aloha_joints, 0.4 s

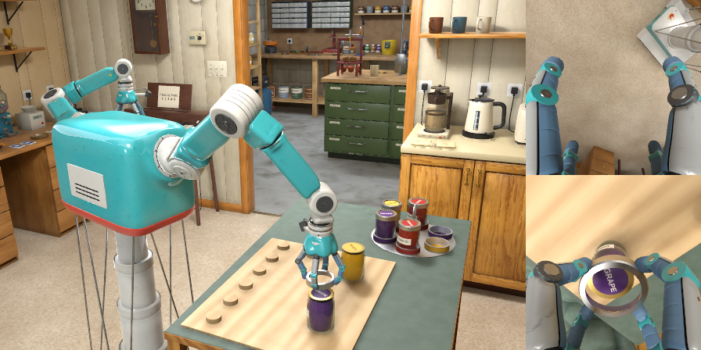R joints 37 134 -100 108 -51 37 -150, 91 -674 985, 1 0 -100, 32 -95 0, 64, tips 0 -38 123, 38 0 123, 0 39 123, -39 0 123. L joints 46 92 -16 112 -73 113 -52, 345 439 1198, 0 0 -100, 0 -100 0, 126, tips 0 73 123, 73 0 123, 0 -73 123, -73 0 123. Torso joints 523. Base. Camera -842 -1293 1645, 72 62 -33, 64 -76 -3
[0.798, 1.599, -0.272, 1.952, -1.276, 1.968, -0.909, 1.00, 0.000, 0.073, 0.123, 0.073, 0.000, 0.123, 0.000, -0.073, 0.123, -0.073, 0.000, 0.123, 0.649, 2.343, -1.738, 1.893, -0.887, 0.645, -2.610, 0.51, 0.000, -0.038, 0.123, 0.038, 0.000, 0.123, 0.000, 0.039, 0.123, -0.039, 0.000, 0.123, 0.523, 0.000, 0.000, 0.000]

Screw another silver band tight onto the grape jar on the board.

[0.798, 1.600, -0.272, 1.952, -1.276, 1.968, -0.909, 1.00, 0.000, 0.073, 0.123, 0.073, 0.000, 0.123, 0.000, -0.073, 0.123, -0.073, 0.000, 0.123, 0.661, 2.337, -1.774, 1.856, -0.852, 0.647, -2.630, 0.39, 0.000, -0.009, 0.112, -0.001, 0.000, 0.104, 0.000, -0.002, 0.104, 0.002, 0.000, 0.104, 0.523, 0.000, 0.000, 0.000]
